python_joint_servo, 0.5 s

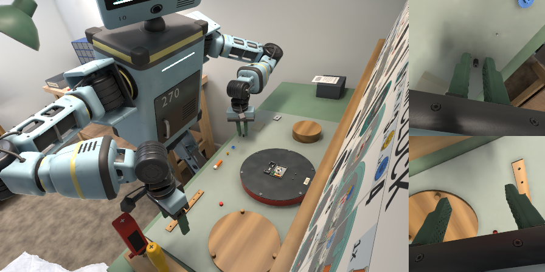R joints 114 78 -109 125 -96 80 -34, 356 -371 129, -1 0 -100, -99 15 1, 70. L joints 75 45 -93 138 56 -89 25, 260 157 34, 0 -1 -100, -93 -36 0, 17. Torso joints 476. Base. Camera 722 -583 651, -56 60 -57, 80 58 -18
right.servo_j([1.987, 1.368, -1.903, 2.190, -1.675, 1.390, -0.589])
right.gripper.move(0.070)
left.servo_j([1.316, 0.787, -1.628, 2.407, 0.972, -1.557, 0.431])
left.gripper.move(0.017)
torso.move(0.476)
base.move(0.000, 0.000, 0.000)

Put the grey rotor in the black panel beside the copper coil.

left.servo_j([1.311, 0.786, -1.633, 2.401, 0.964, -1.552, 0.421])
left.gripper.move(0.013)
